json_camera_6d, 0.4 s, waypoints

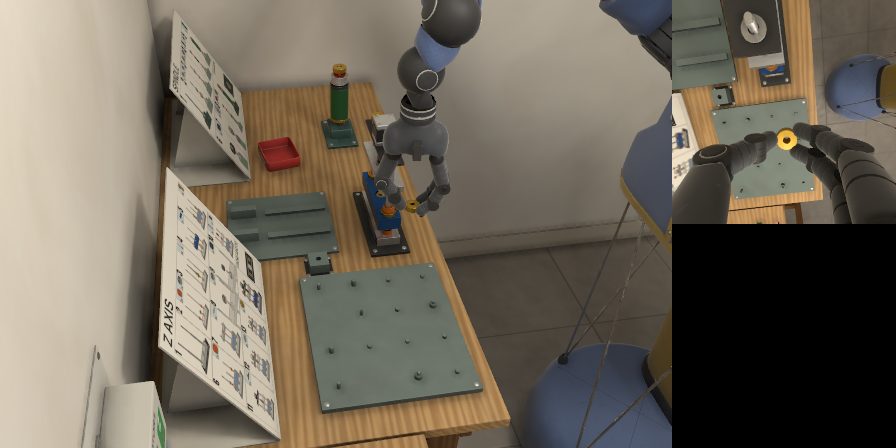R 138 -42 1273, 1 77 63, 100 2 -3, 17, tips 0 -20 176, 15 20 178, -15 19 177. Base. Camera 976, 0 -77 -64
{"arm": {"position": [0.138, -0.042, 1.273], "rotation": [0.032, -0.633, 0.774, 0.999, 0.015, -0.029], "gripper": 0.017, "thumb": [0.000, -0.020, 0.176], "index": [0.015, 0.020, 0.178], "middle": [-0.015, 0.019, 0.177]}, "base": [0.000, 0.000, 0.000]}

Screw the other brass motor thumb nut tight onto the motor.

{"arm": {"position": [0.122, -0.118, 1.288], "rotation": [-0.266, -0.616, 0.742, 0.964, -0.174, 0.201], "gripper": 0.002, "thumb": [0.000, -0.012, 0.174], "index": [0.015, 0.013, 0.176], "middle": [-0.015, 0.013, 0.176]}, "base": [0.000, 0.000, 0.000]}
